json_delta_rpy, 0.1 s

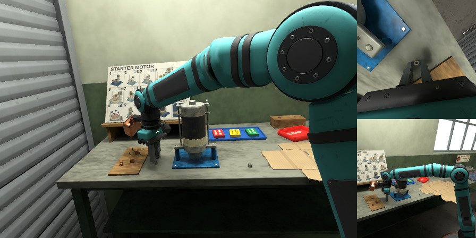R 785 177 28, 0 0 -100, -56 83 0, 19. Camera 61 352 385, 90 -35 -28, -38 -92 -8

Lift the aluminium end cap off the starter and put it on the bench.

{"arm": {"position": {"x": 1.9, "y": -4.2, "z": 20.7}, "rotation": {"roll": -0.1, "pitch": 0.2, "yaw": -1.8}}}
